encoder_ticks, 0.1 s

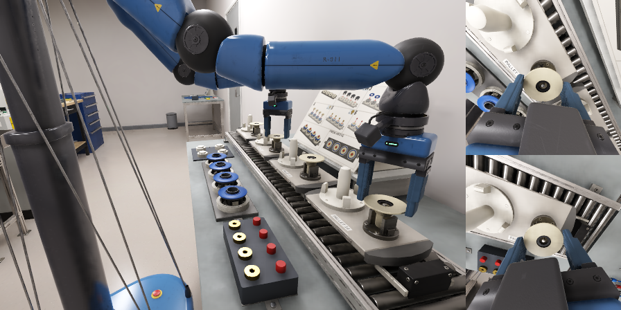R joints 23 41 47 0 -88 -54, 617 -444 103, 0 0 -100, 51 -86 0, 66. L joints -14 33 62 0 -94 60, 612 80 103, 0 0 -100, 72 -70 0, 66. Torso joints 845. Base. Camera 282 -776 322, 17 93 -31, 98 -19 -3
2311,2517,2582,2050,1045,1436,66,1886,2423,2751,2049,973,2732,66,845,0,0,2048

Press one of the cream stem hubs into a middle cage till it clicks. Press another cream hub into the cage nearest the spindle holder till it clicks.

2311,2517,2583,2050,1044,1436,55,1886,2423,2751,2049,973,2732,55,845,0,0,2048
